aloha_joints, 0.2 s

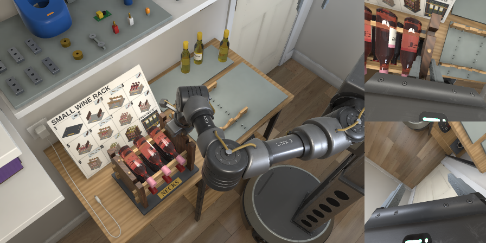R joints 141 54 -141 119 -71 21 -172, 431 -420 291, 0 0 -100, 68 74 0, 110. L joints 110 64 -114 107 -70 -1 -58, 522 444 214, 26 -5 -97, -18 -98 0, 23. Torso joints 875. Base. Camera 135 903 1216, 34 -42 -84, -78 -62 0
[1.928, 1.111, -1.982, 1.867, -1.216, -0.015, -1.008, 0.20, 2.468, 0.940, -2.467, 2.079, -1.236, 0.365, -2.995, 1.00, 0.875, 0.000, 0.000, 0.000]

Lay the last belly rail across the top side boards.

[1.966, 1.110, -1.966, 1.869, -1.259, 0.014, -1.001, 0.18, 2.469, 0.941, -2.467, 2.080, -1.237, 0.365, -2.995, 1.00, 0.875, 0.000, 0.000, 0.000]
